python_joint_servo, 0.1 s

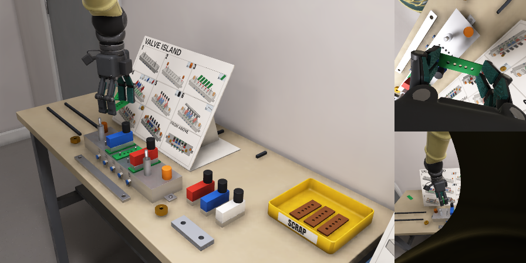R joints 151 16 14 120 -34 -39 -75, 629 -193 142, 0 1 -100, 95 31 1, 81. Torso joints 606. Camera 17 -1045 570, 66 60 -45, 67 -74 0
arm.servo_j([2.639, 0.279, 0.252, 2.097, -0.588, -0.677, -1.310])
arm.gripper.move(0.081)
torso.move(0.606)

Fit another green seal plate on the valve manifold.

arm.servo_j([2.696, 0.306, 0.146, 2.144, -0.569, -0.657, -1.236])
arm.gripper.move(0.072)
